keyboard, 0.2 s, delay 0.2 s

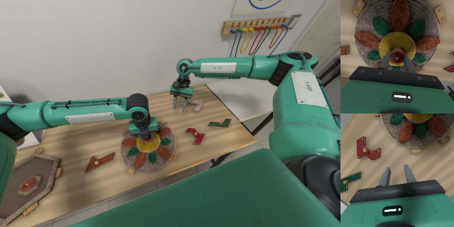R 48 445 430, -11 94 -33, -96 -1 30, 40. L -109 484 270, 0 100 0, 98 0 21, 38. Base. Camera 1343, 0 75 66, 100 0 0

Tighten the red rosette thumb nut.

L> e13 x18
